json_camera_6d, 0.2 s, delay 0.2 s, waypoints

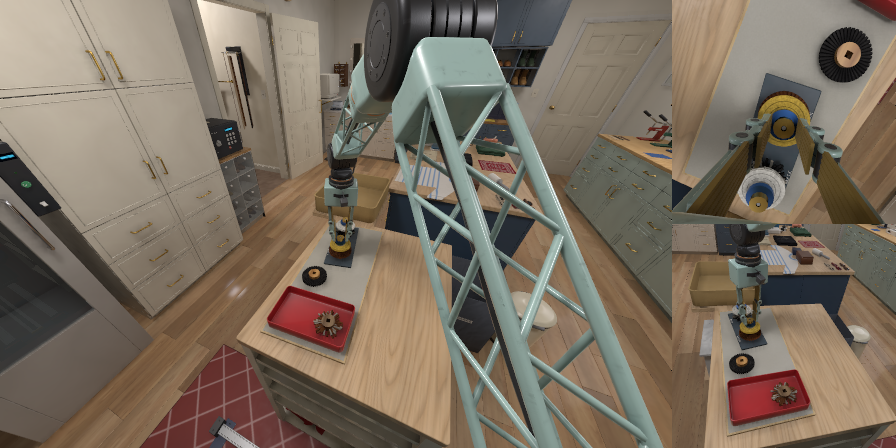R 19 46 942, 0 81 59, -100 -2 2, 39. Camera 719, 0 -81 -59
{"arm": {"position": [0.019, 0.046, 0.942], "rotation": [-0.027, 0.588, -0.808, -1.000, -0.016, 0.022], "gripper": 0.039}}

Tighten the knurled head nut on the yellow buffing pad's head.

{"arm": {"position": [0.019, 0.046, 0.943], "rotation": [0.030, 0.588, -0.808, -1.000, 0.018, -0.025], "gripper": 0.020}}
